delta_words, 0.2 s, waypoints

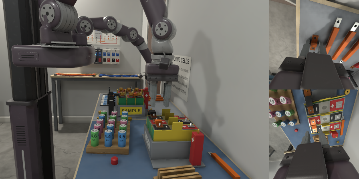R 85 171 596, 0 100 0, 99 0 11, 32. L 131 333 1398, 1 100 0, 12 0 -99, 32. Base. Camera 349, 1 21 98, 100 -3 0

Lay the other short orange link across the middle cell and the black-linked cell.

R right 0 L right 0 tipaway 0 close 32 B500500500
